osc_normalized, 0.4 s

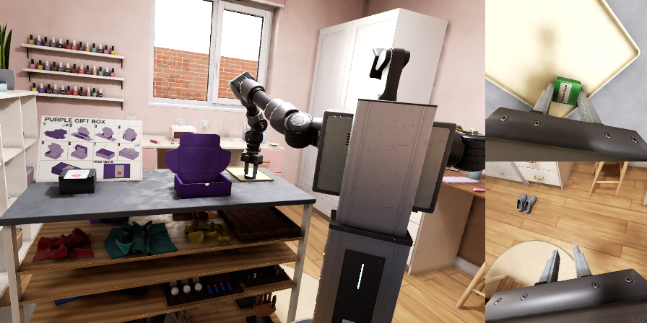R 471 -228 750, 54 -19 -82, -33 -94 1, 26. L 414 532 822, -1 0 -100, -33 -94 1, 43. Base. Camera -996 120 1238, 93 30 -23, 33 -94 9

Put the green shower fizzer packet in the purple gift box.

[0.000, 0.000, 0.000, 0.000, 0.000, 0.000, 0.52, 0.003, 0.000, 0.327, 0.000, 0.000, 0.000, 0.41, 0.000, 0.000, 0.000]
